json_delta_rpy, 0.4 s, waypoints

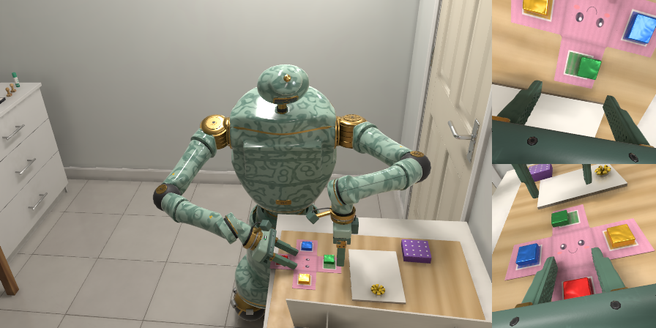R 583 41 27, 5 87 -49, 100 -6 0, 47. L 590 176 66, 0 0 -100, -100 6 0, 83. Base. Camera 1632 53 1005, -85 -11 -52, -9 99 -5

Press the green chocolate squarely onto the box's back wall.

{"right": {"position": {"x": 0.0, "y": 0.8, "z": -10.5}}, "base": {"forward": 0.0, "left": -0.2, "turn_left": 0.0}}
